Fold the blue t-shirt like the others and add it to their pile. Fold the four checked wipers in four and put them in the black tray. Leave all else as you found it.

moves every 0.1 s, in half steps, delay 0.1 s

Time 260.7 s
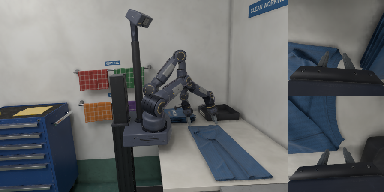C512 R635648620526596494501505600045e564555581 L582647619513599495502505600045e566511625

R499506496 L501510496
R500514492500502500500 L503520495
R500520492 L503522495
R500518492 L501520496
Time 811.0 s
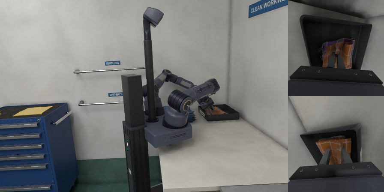C512 R646640663554583512416552516036e613565582 L648641695553585497584447492013e547555693

R499492496 L500492498
R489472497 L491470496
R479448497 L485446498
R478434493 L481434499
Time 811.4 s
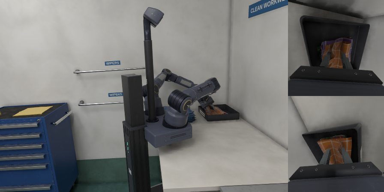C512 R644635663554583512416552516036e613561581 L647635695553585497584447492036e545550693

R485434489 L479434499
R493440487499494502500e509470477 L478438495499492502500
R496440483497486505500e515472469 L480438493497486505500
R497440474496482507500e518468458 L480438485498482507500
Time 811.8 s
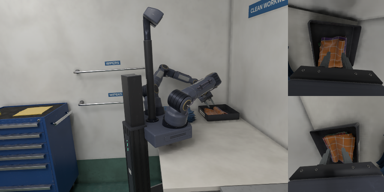C512 R642621661552584514415551512036e614553576 L642621694552585499585448497036e540539692

R498442468496482507503 L477440481498482507503
R498442461497482505500 L476440477498482507500
R500446461497482505500 L475446475498484507500
R499466473499488504500 L485466481497490505500
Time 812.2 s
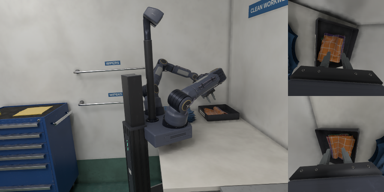C512 R641609654546587519412547498039e618544565 L637609690548588504587452510036e537527686

R499488490
R500498498 L500498500
hold
hold
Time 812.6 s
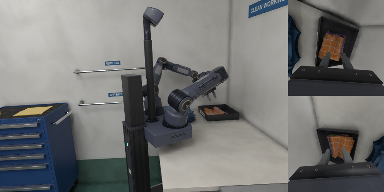C512 R641608652545587519411546497039e618543564 L637608690547588504588453512039e537526685

hold
hold
R490490461498498500500 L483490473500496500500
R483482426498494500503e516474432 L466482447500494500504
R480476406498494500500e515468414 L458474432498494500500
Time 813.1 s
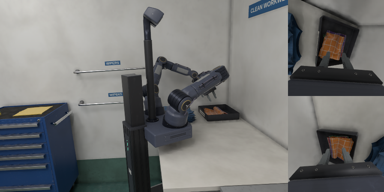C512 R640606645545587519412546495039e620540557 L634606685547588505587453514039e534522683

R478478408498494500505e510470417 L458476434499494502506
R478478413498494500500 L460480440499494502500
R479478410497494503503 L461480438498494500504
R479478410497494503500 L459478438498494500500e479470474
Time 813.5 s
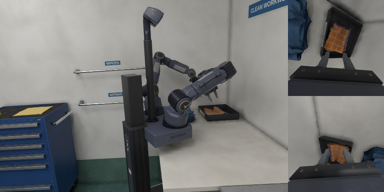C512 R636602626543588520412546490047e620532539 L625602671546589506587454518047e529513676

R479478410498492500500 L459478436496494501500
R479478410498492500500e479472412 L459478438497494503500
R479478412497494503504e474474414 L461478438499494502505
R479478410497494503500e465470414 L461478438498494500500
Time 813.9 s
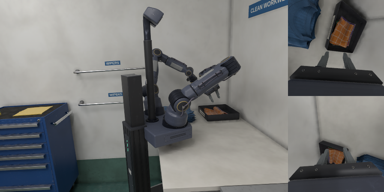C512 R631597607541589521412545484051e616525520 L617597658545589507586455523052e524506669

R478478413498494500500e457468414 L459480438498494500500
R477478411498494500500e447468413 L459480438496494501500
R478480413496494501504e439472415 L459478438497494503504
R478480415497494503500 L460478440499494502500
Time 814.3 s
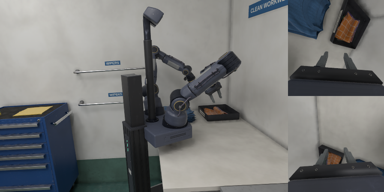C512 R627593591540589522413544480055e608520505 L610593647544589507585456527056e520502664

R478478413497492503503 L460478440498494500500
R479478410498492500500e415486417 L459478438498494500500
R478480415498494500500e434516412 L459480438498494500504
R480480414498494500500e444540409 L459480438496494501500
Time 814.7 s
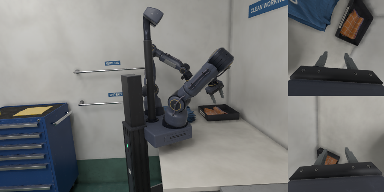C512 R622588570538590522414543474058e587516482 L600588632543590508584457532060e514497657

R481480418498494500500e450554412 L463482444497494503500
R487486450 L477488467499496502500
R496494483498500500503 L491496490500498500500
R500498500
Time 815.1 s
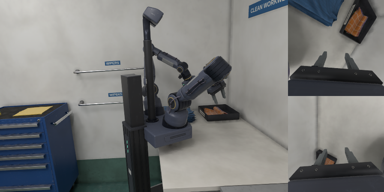C512 R620586558537590523414543471058e580524470 L595586624542590509583458536060e512496655

hold
hold
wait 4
R497498503
L496498501
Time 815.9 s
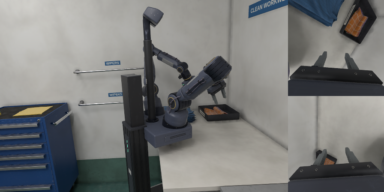C512 R620585559537590522414542471061e581523470 L595586624542590508583458536060e512496655

R497500503
hold
L498500500
hold
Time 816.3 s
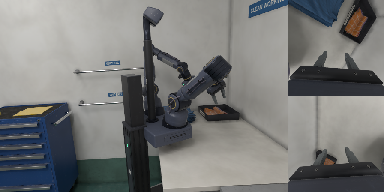C512 R620586559537590522414542471061e581523471 L595586624542590508583458536060e511496655

hold
hold
hold
hold
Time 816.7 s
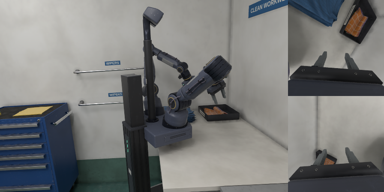C512 R620586559537590522414542471061e581523471 L595586624542590508583458536060e512496655

hold
hold
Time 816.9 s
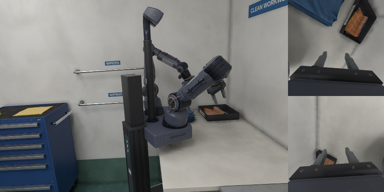C512 R620586559537590522414542471061e581523471 L595586624542590508583458536060e512496655

hold
hold
hold
hold
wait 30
done
